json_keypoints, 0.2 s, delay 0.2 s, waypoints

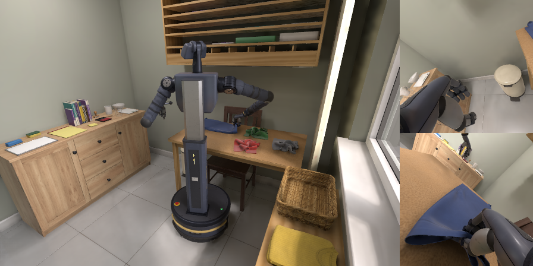R 461 -273 92, 6 20 -98, 25 94 21, 0, tips 17 38 124, 21 54 126, 3 50 125, -12 48 122, -28 49 109. L 382 417 183, 8 2 -100, -96 -25 -8, 36, tips 15 -21 124, 21 -72 125, 4 -73 125, -12 -73 121, -28 -75 109. Base. Camera -1400 -303 788, 90 19 -39, 19 -98 -3
{"right": {"points": [454.2, -296.7, 209.0, 458.4, -282.0, 89.6, 463.5, -263.1, 93.8], "thumb": [17.1, 38.5, 123.8], "index": [21.3, 53.7, 126.2], "middle": [2.9, 50.2, 124.6], "ring": [-12.2, 47.5, 121.6], "little": [-27.5, 49.3, 108.8]}, "left": {"points": [372.5, 414.2, 302.7, 355.2, 409.5, 180.8, 409.6, 423.7, 185.5], "thumb": [15.3, -21.1, 124.2], "index": [21.0, -72.3, 125.0], "middle": [3.9, -72.7, 125.1], "ring": [-12.1, -72.7, 121.2], "little": [-27.6, -74.9, 109.3]}, "base": [0.0, 0.0, 0.000]}

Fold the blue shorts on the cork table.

{"right": {"points": [454.6, -296.1, 212.3, 458.7, -281.4, 92.9, 463.8, -262.5, 97.1], "thumb": [18.8, 68.0, 109.7], "index": [19.2, 33.3, 117.0], "middle": [4.3, 42.8, 120.6], "ring": [-12.1, 47.3, 121.5], "little": [-27.1, 49.8, 109.7]}, "left": {"points": [372.3, 414.1, 302.5, 355.1, 409.5, 180.4, 410.0, 423.5, 185.4], "thumb": [15.2, -21.2, 124.2], "index": [20.8, -72.6, 125.6], "middle": [3.9, -72.8, 125.7], "little": [-27.5, -74.9, 109.2]}}
